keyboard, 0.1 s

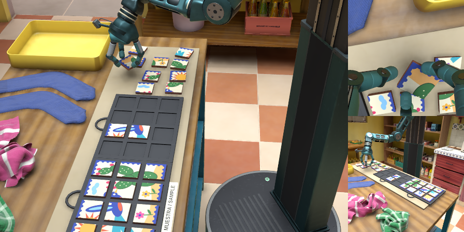R -194 803 1259, -11 99 6, 72 4 69, 45, tips 0 -22 150, 30 17 153, -31 18 153. Base. Camera 879, -2 64 77, 100 3 0

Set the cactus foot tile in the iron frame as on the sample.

> a1 r1 s6 i2 q10 j1 x15
